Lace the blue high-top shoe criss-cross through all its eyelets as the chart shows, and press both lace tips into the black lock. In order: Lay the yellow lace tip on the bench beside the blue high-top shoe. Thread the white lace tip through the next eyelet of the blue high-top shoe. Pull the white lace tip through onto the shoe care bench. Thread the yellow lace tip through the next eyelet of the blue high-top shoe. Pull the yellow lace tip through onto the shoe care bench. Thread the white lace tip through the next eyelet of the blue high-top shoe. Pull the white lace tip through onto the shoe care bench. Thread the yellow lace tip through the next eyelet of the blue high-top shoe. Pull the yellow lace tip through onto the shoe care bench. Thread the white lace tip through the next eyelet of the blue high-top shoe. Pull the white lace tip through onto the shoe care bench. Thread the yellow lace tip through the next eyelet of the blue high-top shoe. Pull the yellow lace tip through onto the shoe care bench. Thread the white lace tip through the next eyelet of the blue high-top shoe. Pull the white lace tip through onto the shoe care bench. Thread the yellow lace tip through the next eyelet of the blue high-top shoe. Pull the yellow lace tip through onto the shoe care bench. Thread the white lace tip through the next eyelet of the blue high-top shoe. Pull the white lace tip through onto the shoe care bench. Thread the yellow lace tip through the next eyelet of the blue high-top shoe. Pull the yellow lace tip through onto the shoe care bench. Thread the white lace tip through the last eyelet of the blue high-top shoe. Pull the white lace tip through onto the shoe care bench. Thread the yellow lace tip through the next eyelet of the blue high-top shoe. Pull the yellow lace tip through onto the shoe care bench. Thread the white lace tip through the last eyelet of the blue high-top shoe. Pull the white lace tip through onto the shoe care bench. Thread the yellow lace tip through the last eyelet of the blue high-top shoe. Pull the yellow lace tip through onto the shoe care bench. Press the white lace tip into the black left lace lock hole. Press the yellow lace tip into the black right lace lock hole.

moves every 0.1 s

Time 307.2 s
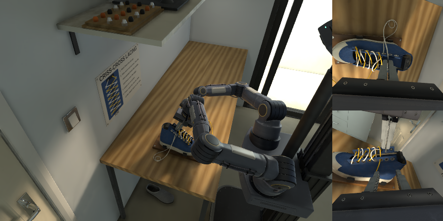C540 R523726485443541429423444530042e630714551 L519722464467593513413464534003e540659378

hold
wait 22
R501500499500500500494 L500500499
L499501500
L497504501
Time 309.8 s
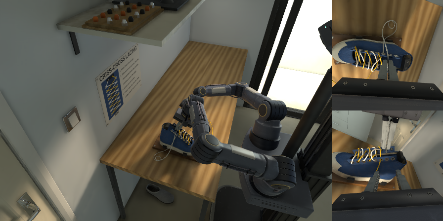C540 R523726485443541429423444530041e630714551 L518722464467593513413464534003e540659378

L496506501
R501499498500500500494 L496507501
L496507501
R501499499500500500494 L497505501
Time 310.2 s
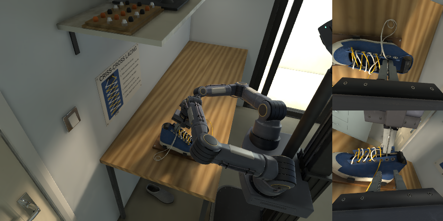C540 R523726485443541429423444530024e630714551 L516725465467593513413464534003e539661379

R500499499e499504499 L498503500
R499499495500500500494
R498499490
R496499485501500501495 L502499500
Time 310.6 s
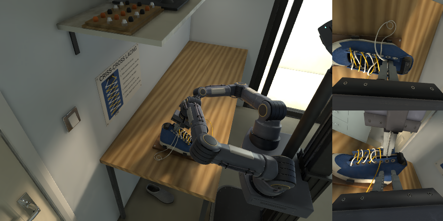C540 R522726483443541429422444530013e629714550 L516726465467593513413464534003e539662380

R495499482 L502499502
R495498482500500500500 L503499504
R496499486 L503499506
R497499490 L504500507
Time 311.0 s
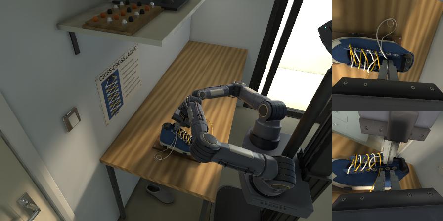C540 R520726476443541429423444530013e625713550 L517726468467593513413464534003e539662382

R498499493 L503500506
L503499505
L502499503
L502499501
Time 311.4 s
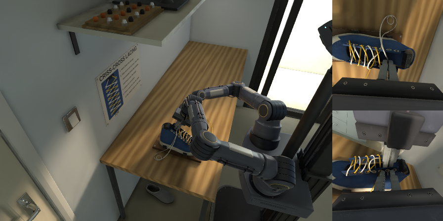C540 R519726475443541429423444530013e623712550 L517726470467593513413464534003e539662384

hold
R501499499500500500496
hold
R501499499500500500496
hold
